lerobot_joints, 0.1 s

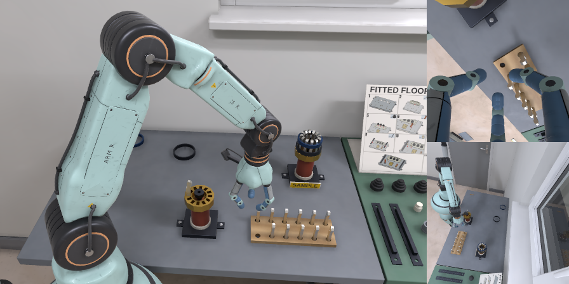R joints 57 19 118 7 43 1, 226 -348 1008, 0 3 -100, 44 -90 -3, 36, tips 0 -26 147, 22 13 147, -22 13 147. Torso joints 314. Base. Camera -472 -295 1755, 78 5 -62, 6 -100 -1
{"j1.pos": 57.4, "j2.pos": 19.0, "j3.pos": 117.7, "j4.pos": 7.3, "j5.pos": 42.6, "j6.pos": 1.4, "grip.pos": 26, "thumb_x.pos": 0.0, "thumb_y.pos": -26.4, "thumb_z.pos": 146.8, "index_x.pos": 22.4, "index_y.pos": 13.2, "index_z.pos": 146.7, "middle_x.pos": -22.5, "middle_y.pos": 13.0, "middle_z.pos": 146.8, "t1.pos": 313.8, "forward.pos": 0.0, "left.pos": 0.0, "turn_left.pos": 0.0}

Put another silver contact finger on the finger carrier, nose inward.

{"j1.pos": 60.4, "j2.pos": 25.4, "j3.pos": 113.9, "j4.pos": 7.2, "j5.pos": 38.7, "j6.pos": 16.3, "grip.pos": 25, "thumb_x.pos": 0.0, "thumb_y.pos": -27.1, "thumb_z.pos": 146.8, "index_x.pos": 22.8, "index_y.pos": 13.3, "index_z.pos": 146.7, "middle_x.pos": -22.7, "middle_y.pos": 13.0, "middle_z.pos": 146.9, "t1.pos": 313.8, "forward.pos": -0.1, "left.pos": -0.1, "turn_left.pos": 0.0}
